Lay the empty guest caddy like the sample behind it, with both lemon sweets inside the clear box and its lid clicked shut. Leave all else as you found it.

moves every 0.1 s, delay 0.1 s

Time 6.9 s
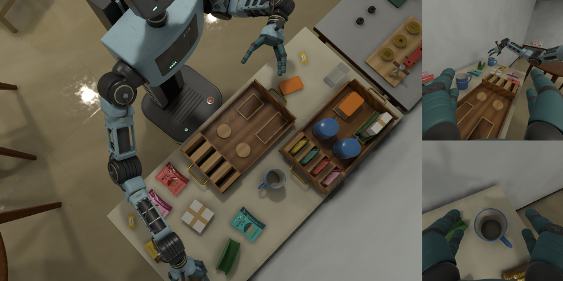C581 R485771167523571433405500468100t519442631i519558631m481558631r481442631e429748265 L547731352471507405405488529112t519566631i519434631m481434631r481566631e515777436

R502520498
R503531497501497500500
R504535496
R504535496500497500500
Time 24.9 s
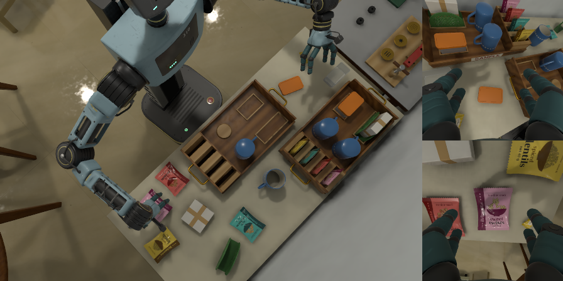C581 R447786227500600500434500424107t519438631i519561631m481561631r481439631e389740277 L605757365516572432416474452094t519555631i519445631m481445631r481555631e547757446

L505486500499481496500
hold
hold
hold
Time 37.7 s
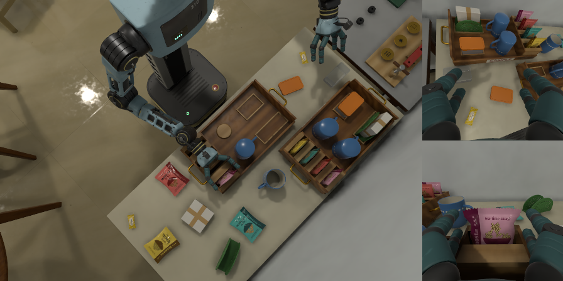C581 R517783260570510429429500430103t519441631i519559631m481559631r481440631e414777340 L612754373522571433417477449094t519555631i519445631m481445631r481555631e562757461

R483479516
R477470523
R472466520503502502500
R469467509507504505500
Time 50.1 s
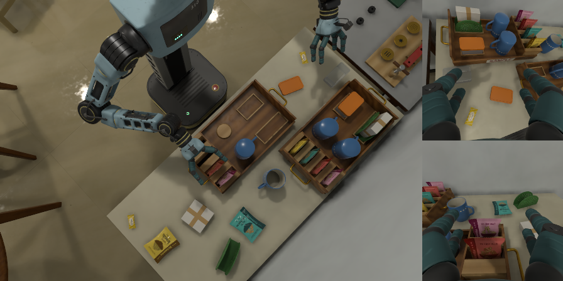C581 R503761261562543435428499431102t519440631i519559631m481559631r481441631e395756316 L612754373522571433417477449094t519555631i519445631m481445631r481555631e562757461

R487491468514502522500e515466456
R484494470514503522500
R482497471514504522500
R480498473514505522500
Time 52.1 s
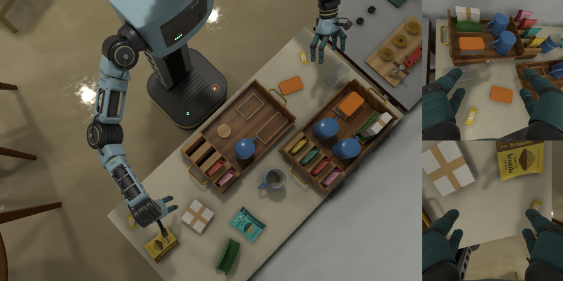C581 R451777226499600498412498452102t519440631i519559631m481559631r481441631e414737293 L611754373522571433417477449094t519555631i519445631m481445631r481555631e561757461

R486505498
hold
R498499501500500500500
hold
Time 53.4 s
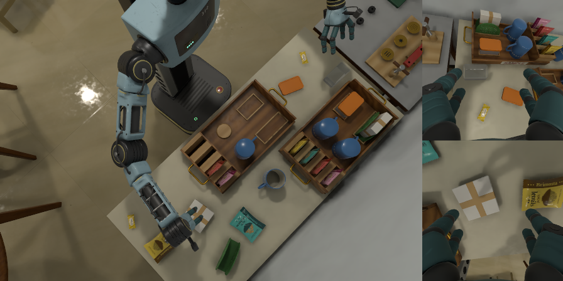C581 R492778213500600500422500438102t519440631i519559631m481559631r481441631e450736271 L625754387533571438428477435094t519555631i519445631m481445631r481555631e560757466

B541495565
B535495556
B526496543
B516497526
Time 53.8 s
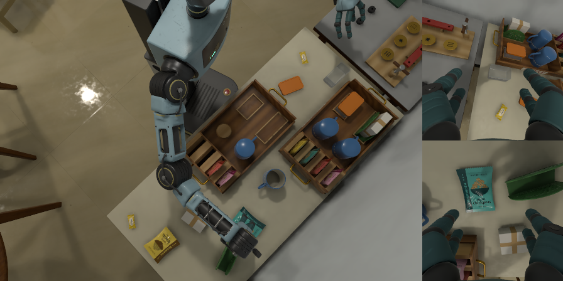C581 R536778209499600500434500425102t519440631i519559631m481559631r481441631e482736259 L637754403544571445441477423094t519555631i519445631m481445631r481555631e558757469

hold
hold
hold
hold
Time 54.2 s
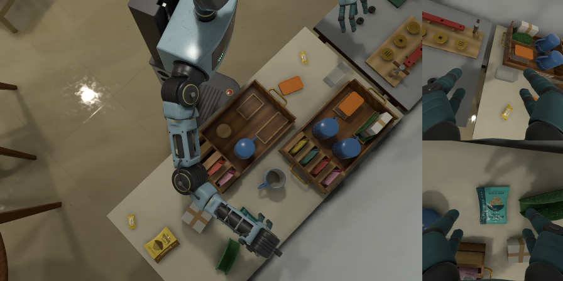C581 R542777209500600500436500423102t519440631i519559631m481559631r481441631e485736258 L638754407546571446443477421094t519555631i519445631m481445631r481555631e558757470

hold
hold
hold
hold
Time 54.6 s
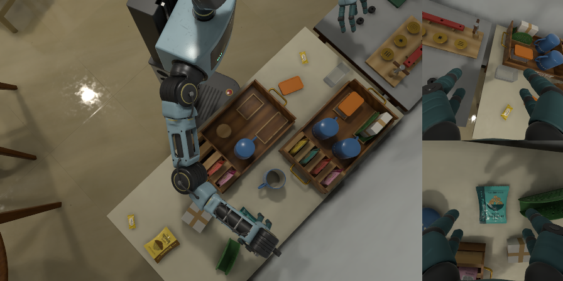C581 R543778209500600500436500423102t519440631i519559631m481559631r481441631e485736258 L638754406545571446443477421094t519555631i519445631m481445631r481555631e559757470

hold
hold
hold
R499510501t500499500i500502500m500502500r500498500
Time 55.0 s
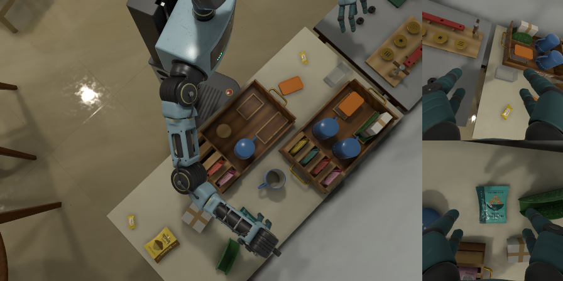C581 R543778209500600500436500423102t519440631i519559631m481559631r481441631e485736258 L638754406546571446443477421094t519555631i519445631m481445631r481555631e559757470

R499522501
R499536501t500499500
R500544500
R500546500
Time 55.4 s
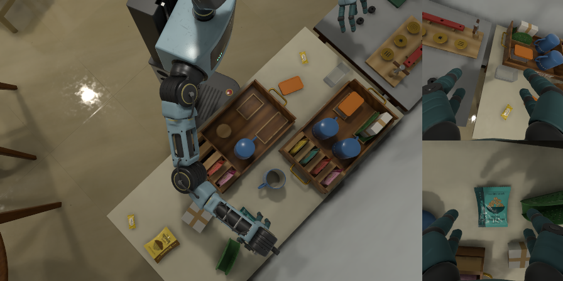C581 R543786209500600500436500423106t519439631i519561631m481561631r481439631e485739259 L638754407546571446443477421094t519555631i519445631m481445631r481555631e559757470

R499545501
R499540501
R499535501
R499528501
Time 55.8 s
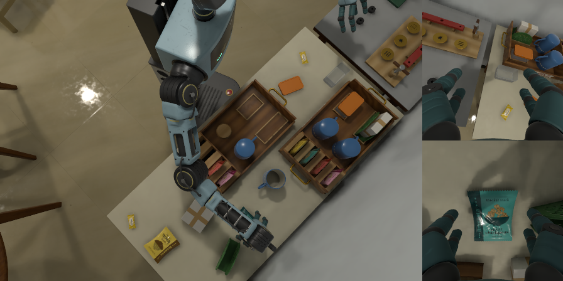C581 R543799209500600500436500423106t519439631i519561631m481561631r481439631e487743261 L638754406546571446443477421094t519555631i519445631m481445631r481555631e559757470

R499523501
R499515501
hold
hold
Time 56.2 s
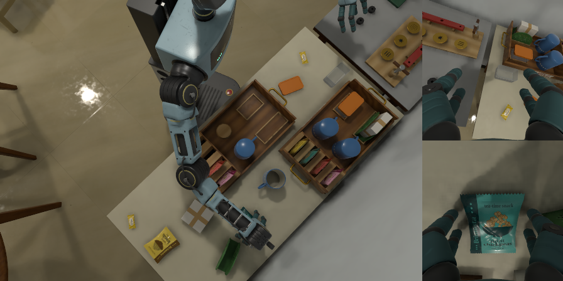C581 R543805209500600500436500423106t519439631i519561631m481561631r481439631e488745262 L638754406546571446443477421094t519555631i519445631m481445631r481555631e558757470

hold
hold
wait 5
Rt500517501i500492501m500493501r500509501
Rt500520501i500488502m500488502r500513502
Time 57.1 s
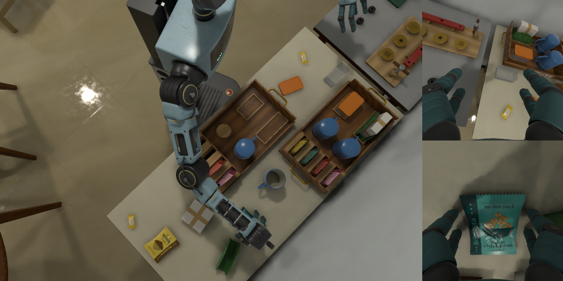C581 R543806209500600500436500423093t519448632i519558632m481558632r481443632e488745262 L638754406546571446443477421094t519555631i519445631m481445631r481555631e559757470

Rt500519500i500488502m500488502r500513502
Rt500511499i500489501m500490501r500511501
Ri500491500m500492500r500509500
Ri500493499m500493499r500507499
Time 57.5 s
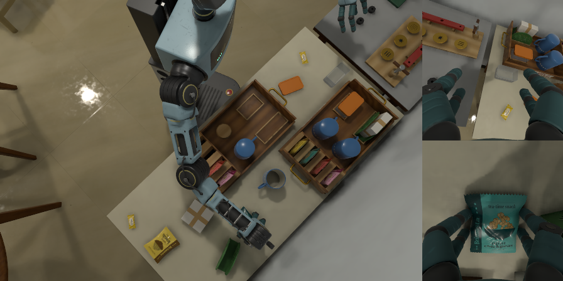C581 R543806209500600500436500423069t519462631i519547633m481548633r481454633e488745262 L638754406546571446443477421094t519555631i519445631m481445631r481555631e559757470

Ri500493499m500493499r500507499
Rt500501500i500493499m500493499r500506499
Ri500493499m500493499r500505499
Rm500494499
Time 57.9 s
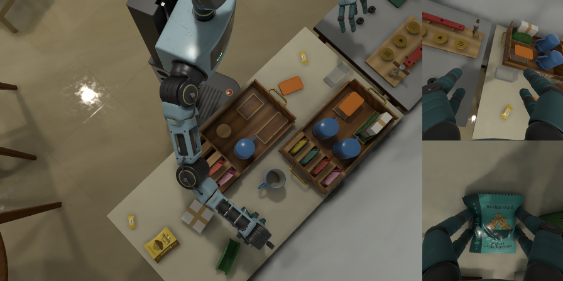C581 R543806209500600500436500423063t519462631i519541632m481541632r481460632e488745262 L638754406546571446443477421094t519555631i519445631m481445631r481555631e559757470

hold
hold
hold
hold
R500488502
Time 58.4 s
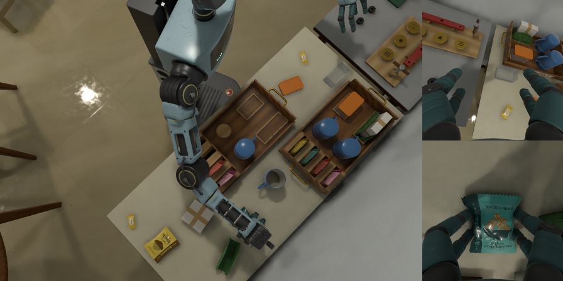C581 R543806209500600500436500423060t519462631i519539631m481539631r481461631e488745262 L638754406546571446443477421094t519555631i519445631m481445631r481555631e558757470

R500475502
R502460506498499497500
R505451511496499494500
R510447519493498489500
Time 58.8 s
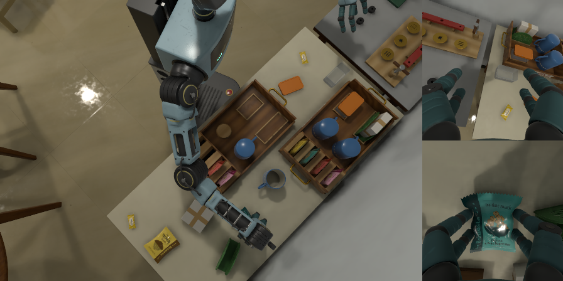C581 R544796210502600498437500423060t519462631i519538631m481538631r481462631e484743261 L638754406546571446443477421094t519555631i519445631m481445631r481555631e558757470

R514448528490497484500e458493497
R518453534488497480500
R520458537487496478500
R521463539487496478500
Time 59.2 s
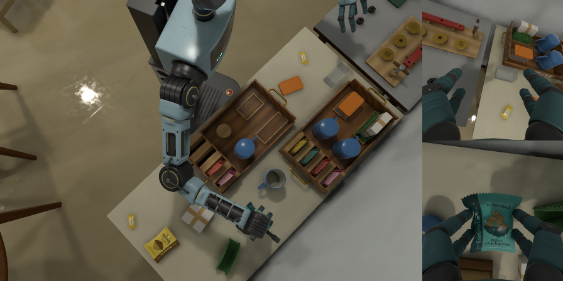C581 R549782218520597486439502421060t519462631i519538631m481538631r481462631e470741260 L638754406546571446443477421094t519555631i519445631m481445631r481555631e559757470

R522466539487496478500
R522468539487496477500
R521470539487496477500
R521472538487495477500
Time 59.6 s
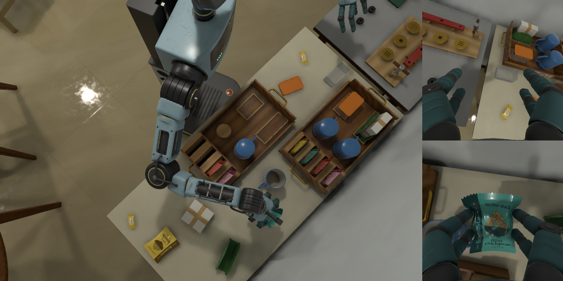C581 R556771230543587475443504418060t519462631i519538631m481538631r481462631e461743263 L638754407545571446443477421094t519555631i519445631m481445631r481555631e559757470

R521473537486496478500
R521474537486496478500
R521474537486496477500
R521475537486496477500
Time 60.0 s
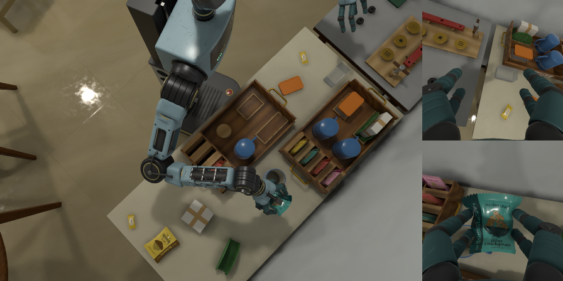C581 R563763241563570465448505415060t519462631i519538631m481538631r481462631e457749268 L638754407546571446443477421094t519555631i519445631m481445631r481555631e559757470

R521476536486496477500
R521478536486496477500e497524523
R521479536486496477500e499525524
R521481537486495477500e501526527
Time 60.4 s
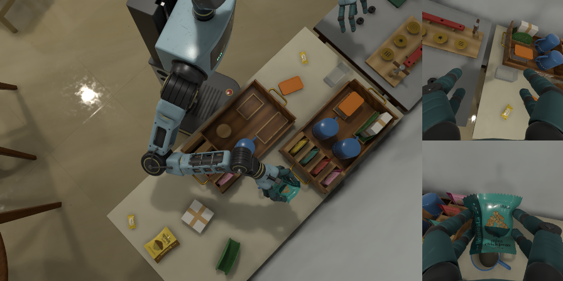C581 R570756252579547460452505412060t519462631i519538631m481538631r481462631e455757275 L638754407546571446443477421094t519555631i519445631m481445631r481555631e559757470

R521483537486496478500e504529532
R521485537486496478500e507531537
R521486536486496478500
R520488534486496478500
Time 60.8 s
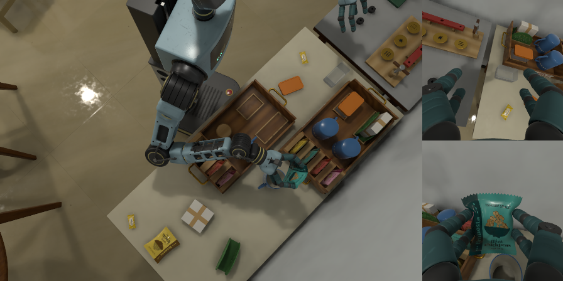C581 R578750264589518458457502410060t519462631i519538631m481538631r481462631e457766286 L638754407546571446443477421094t519555631i519445631m481445631r481555631e559757470

R518490531488496480500
R513494522491497486500
hold
hold
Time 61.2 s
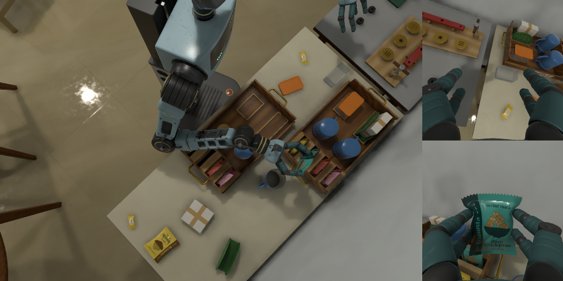C581 R582748271592502460460500408060t519462631i519538631m481538631r481462631e460773297 L638754407546571446443477421094t519555631i519445631m481445631r481555631e559757470

hold
hold
hold
hold
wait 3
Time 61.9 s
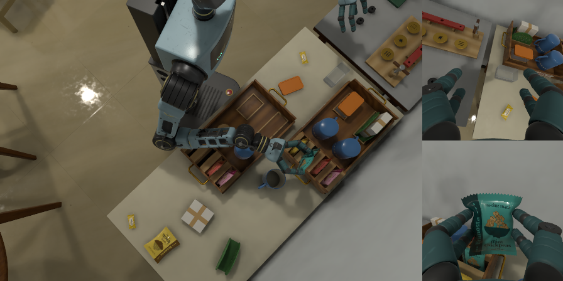C581 R582748271592501460460500408060t519462631i519538631m481538631r481462631e460773298 L638754407546571446443477421094t519555631i519445631m481445631r481555631e559757470

B497501496
B487502486
R497499500 B473505471
B459509457
B448512445
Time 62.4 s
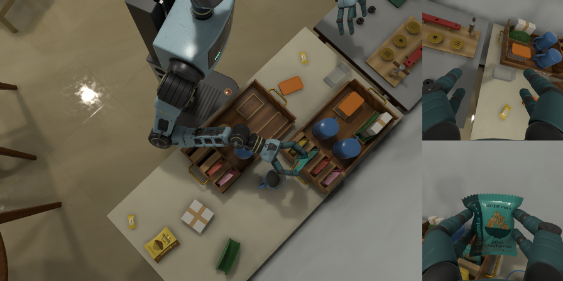C581 R566748270589501454454500411060t519462631i519538631m481538631r481462631e445773306 L632754401541571443437477426094t519555631i519445631m481445631r481555631e556757470

B441514437
R500499501 B438515433
B439515434
B443514438
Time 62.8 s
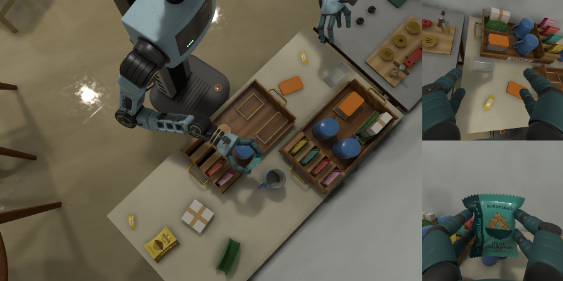C581 R528748273580500440440500420060t519462631i519538631m481538631r481462631e412773331 L614754391532571437426477437094t519555631i519445631m481445631r481555631e552757471

B451512447
B462509458
B475505473
B489502488
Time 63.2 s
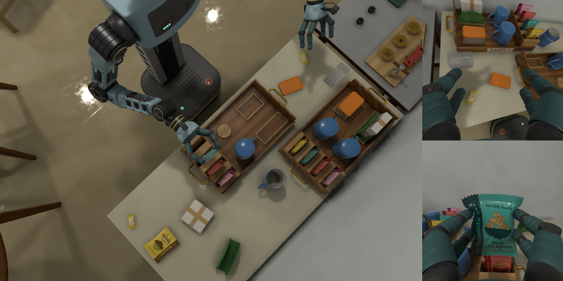C581 R497747280571500429429500429060t519462631i519538631m481538631r481462631e393773351 L599753386523570433418477448094t519555631i519445631m481445631r481555631e549757473

hold
hold
hold
hold
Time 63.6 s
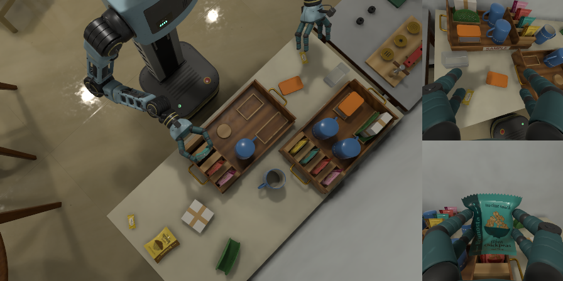C581 R496748280570501428428500430060t519462631i519538631m481538631r481462631e392773351 L599754384522571433417477449094t519555631i519445631m481445631r481555631e549757473

hold
hold
hold
hold
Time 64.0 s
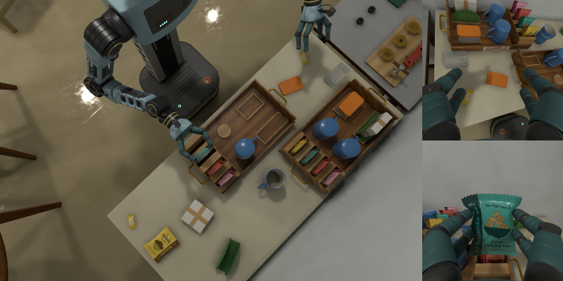C581 R495748280570500428428500430060t519462631i519538631m481538631r481462631e392773352 L598754385522571433417477449094t519555631i519445631m481445631r481555631e549757473

hold
hold
R499508501
R501517501
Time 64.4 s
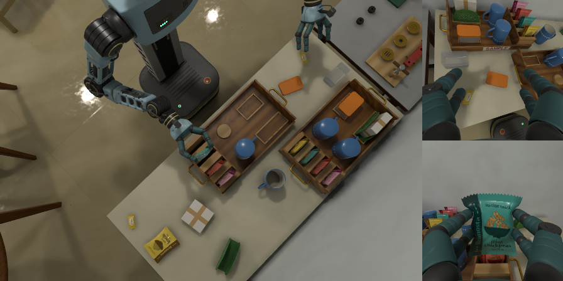C581 R495748280570500428428500430060t519462631i519538631m481538631r481462631e392773352 L598754385522571433417477449094t519555631i519445631m481445631r481555631e549757473

R502528501
R502534502
R502537502
R501538502
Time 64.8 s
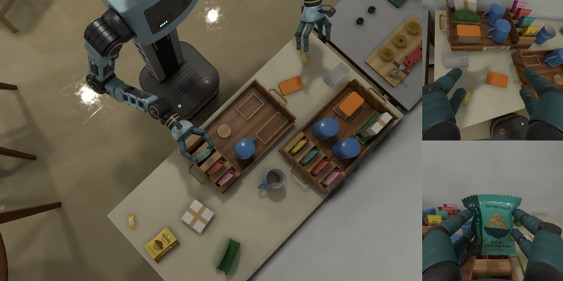C581 R496756280570500428428500430060t519462631i519538631m481538631r481462631e394775359 L599754385522571433417477449094t519555631i519445631m481445631r481555631e549757473

R500534502
R499530501
R499520501
hold
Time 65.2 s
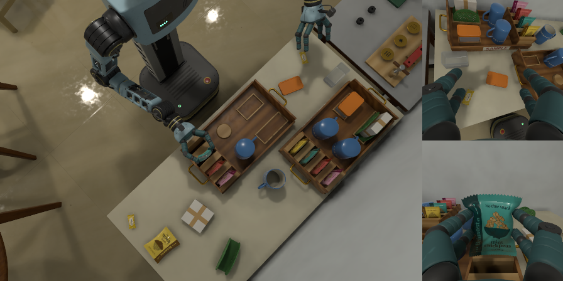C581 R496766281570500428428500430060t519462631i519538631m481538631r481462631e397777365 L599754385522571433417477449094t519555631i519445631m481445631r481555631e549757473

hold
R499501500
hold
hold
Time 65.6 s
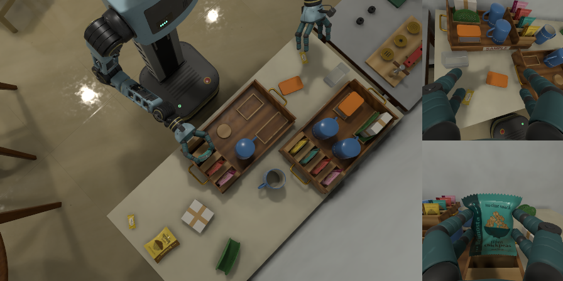C581 R496768281570500428428500430060t519462631i519538631m481538631r481462631e397777366 L599754385522571433417477449094t519555631i519445631m481445631r481555631e549757473

R499511500501499501500
R499522499502499502500
R499532499504499504500e499500499
R500534499505500504500e500500499
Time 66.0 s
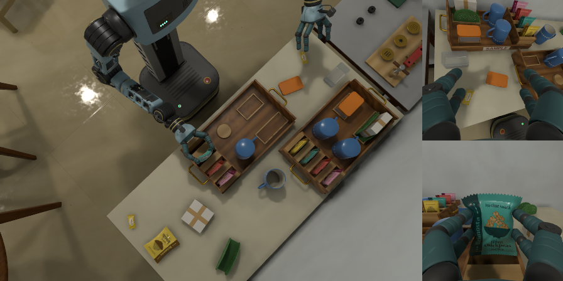C581 R496773281570503429429500430060t519462631i519538631m481538631r481462631e397777366 L599754385522571433417477449094t519555631i519445631m481445631r481555631e549757473

R500532500505500505500
R500527500504500504500
R499518500
hold
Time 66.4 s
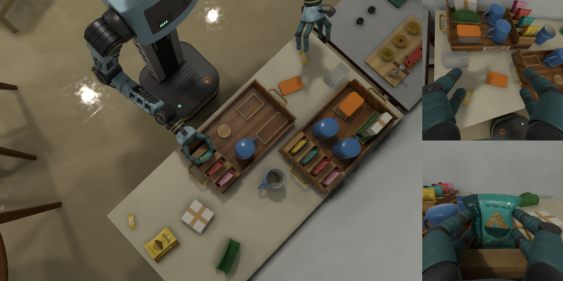C581 R497783280570509429429500430060t519462631i519538631m481538631r481462631e397777366 L599754385522571433417477449094t519555631i519445631m481445631r481555631e549757473

R499503500
hold
hold
Rt500493500i500506500m500506500r500494500
Rt500479499i500521499m500521499r500480499
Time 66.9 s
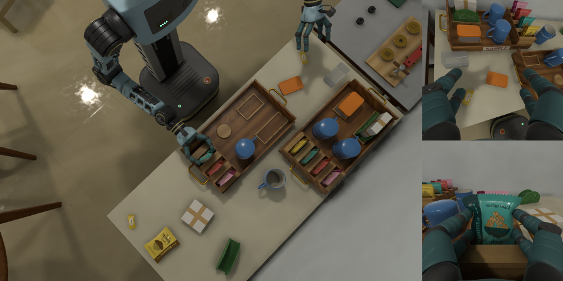C581 R497784280570510429429500430062t519461631i519539631m481539631r481461631e397777366 L599754385522571433417477449094t519555631i519445631m481445631r481555631e549757473

Rt500473498i500527498m500527498r500474498
Rt500485499i500517499m500517499r500482499
Rt500497500i500506500m500506500r500494500
Ri500499500m500499500
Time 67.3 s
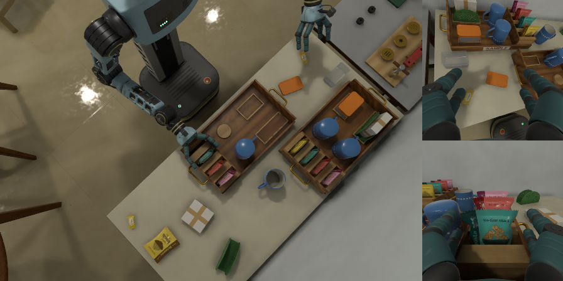C581 R497783280570510429429500430106t519439630i519561631m481561631r481438631e397777366 L599754385522571433417477449094t519555631i519445631m481445631r481555631e549757473

hold
Rr500502500
Ri500499500m500499500
hold
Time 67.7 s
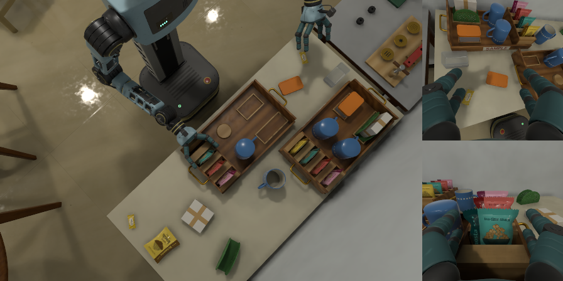C581 R497783280570510429429500430102t519441631i519559631m481559631r481441631e397777366 L599754385522571433417477449094t519555631i519445631m481445631r481555631e549757473

R498498502
R493492507
R486484512501501500500
R475476514503502501500
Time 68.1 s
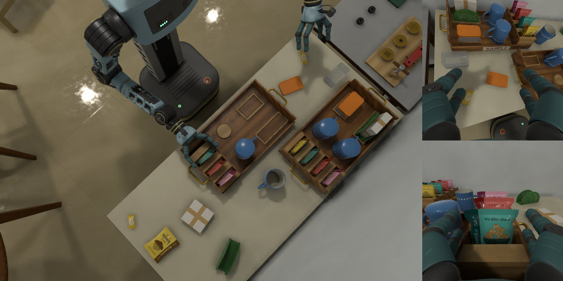C581 R495782282570510429429500430102t519441631i519559631m481559631r481441631e395776367 L599754385522571433417477449094t519555631i519445631m481445631r481555631e549757473

R466472510505504501500
R457476495509507503500
R451483478514510505500e463479474
R450491464517513506500e469479463
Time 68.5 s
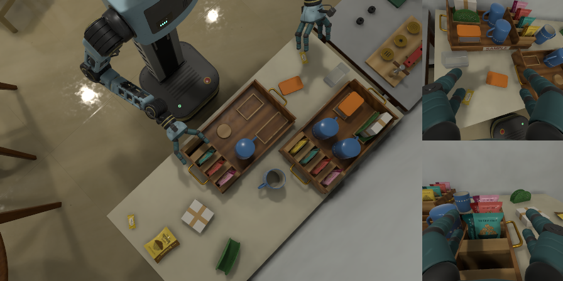C581 R482774280564520426424504435102t519441631i519559631m481559631r481441631e384771365 L598754385522571433417476449094t519555631i519445631m481445631r481555631e549757473

R451497456519516506500e477481459
R454500455519517506500
R455502457519518506500
R457503461519518506500
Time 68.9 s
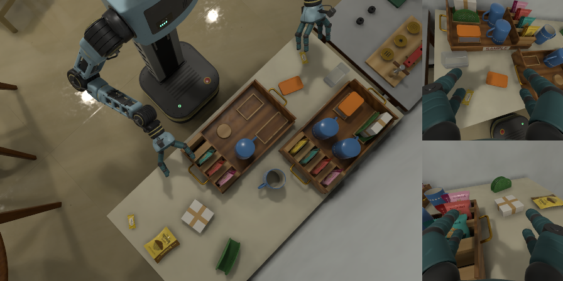C581 R469775268551537422415510448102t519441631i519559631m481559631r481441631e378766353 L598754384522571433417477449094t519555631i519445631m481445631r481555631e549757473

R458503464519519506500e502492471
R459503467518520505500e505494472
R460504470518520504500e507494473
R461504473517520504500e509496474
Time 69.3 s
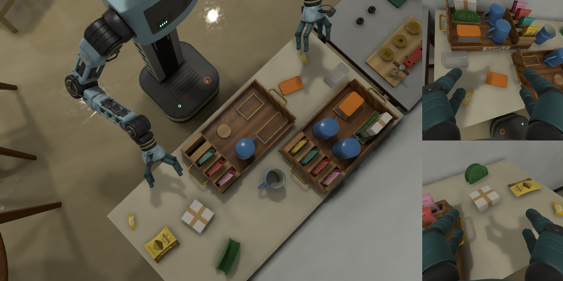C581 R457777257533555423406513469102t519441631i519559631m481559631r481441631e379763344 L598754384522571433417477449094t519555631i519445631m481445631r481555631e549757473

R462504474517520503500e511496474
R463504476517520503500e512496474
R463503477517521502500e513495474
R464503479517521502500
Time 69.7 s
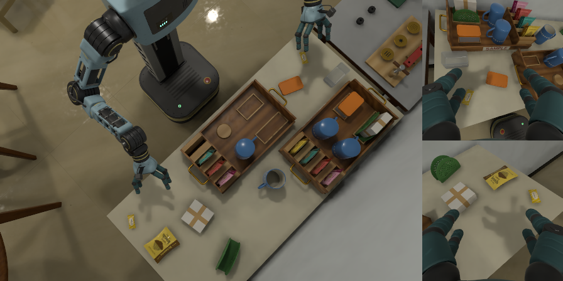C581 R445779249515569429401513491102t519441631i519559631m481559631r481441631e382762337 L598754384522571433417477449094t519555631i519445631m481445631r481555631e549757473

R464503480517521501500
R464504481517521500500
R464504482516521499500
R465504483516521499500
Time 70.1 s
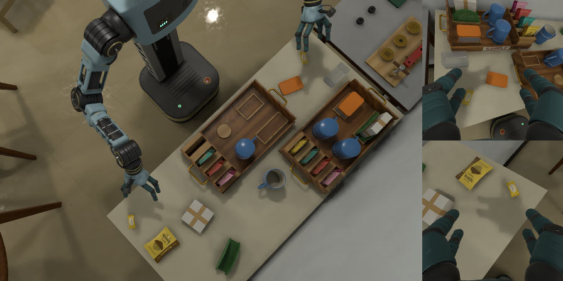C581 R434780242500581441402512516102t519441631i519559631m481559631r481441631e387761330 L598754384522571433417477449094t519555631i519445631m481445631r481555631e549757473

R465504485516520498500e511488477
R465504486516520498500
R465504488516520497500
R465504490516520496500
